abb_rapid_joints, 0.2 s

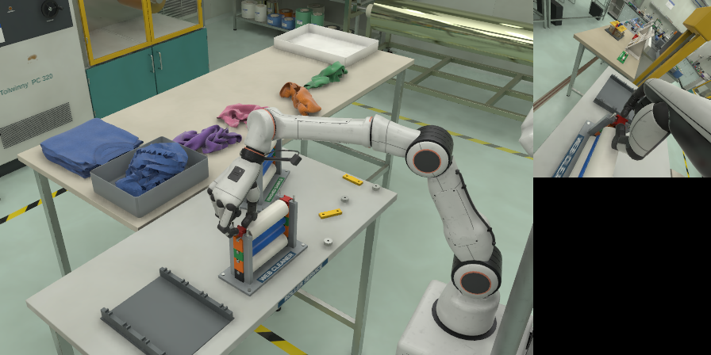R joints -11 22 75 12 87 -103, 629 252 176, 0 2 -100, 16 99 2, 7, tips 24 45 154, 25 84 157, 9 63 90, -15 60 80, -31 60 72. Torso joints 388. Base. Camera -46 1205 1103, 44 -71 -54, -85 -53 0
MoveAbsJ [-11.1,21.7,74.6,12.0,86.8,-102.9], vmax, fine, tool0;
g_MoveTo 7.3;
Set_thumb [24.5,45.3,153.9];
Set_index [25.2,84.5,156.7];
Set_middle [9.3,63.4,89.6];
Set_ring [-14.5,60.2,79.5];
Set_little [-31.2,59.6,72.1];
Set_torso [387.5];
Set_base [0.0,0.0,0.0];

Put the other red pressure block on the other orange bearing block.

MoveAbsJ [-11.1,21.7,74.7,12.2,86.6,-103.0], vmax, fine, tool0;
g_MoveTo 9.9;
Set_thumb [24.5,43.3,153.9];
Set_index [25.2,87.5,156.7];
Set_ring [-14.8,60.7,79.4];
Set_little [-30.5,59.5,71.9];
Set_base [0.2,0.1,0.0];
